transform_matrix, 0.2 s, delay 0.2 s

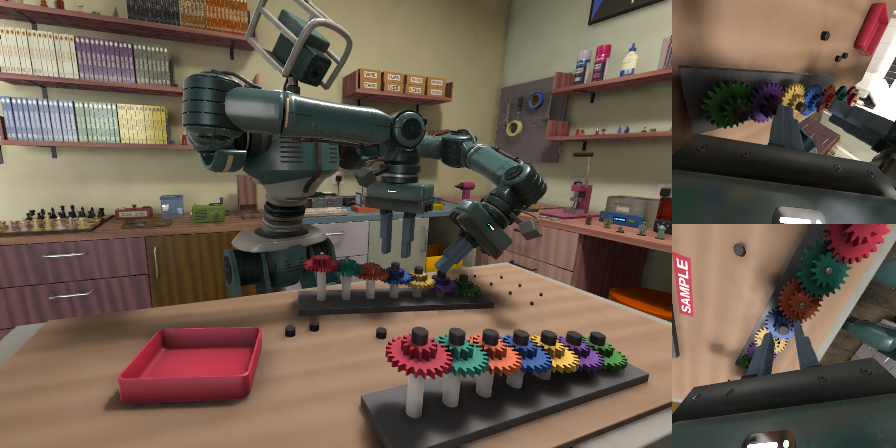R 472 -39 115, 0 1 -100, -96 -26 0, 29. L 518 42 81, -33 -60 -73, -38 -62 68, 0. Base. Camera 864 -470 278, -78 59 -20, 60 80 2
right matrix: 0.263 -0.965 0.003 0.472 -0.965 -0.263 0.008 -0.039 -0.007 -0.005 -1.000 0.115; gripper: 0.029
left matrix: 0.864 -0.383 -0.326 0.518 -0.502 -0.621 -0.602 0.042 0.028 0.684 -0.729 0.081; gripper: 0.000
base: 0.000 0.000 0.000

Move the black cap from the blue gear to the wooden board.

right matrix: 0.263 -0.965 -0.001 0.474 -0.965 -0.263 0.009 -0.038 -0.008 -0.002 -1.000 0.090
left matrix: 0.865 -0.383 -0.324 0.518 -0.501 -0.639 -0.584 0.043 0.017 0.668 -0.744 0.063
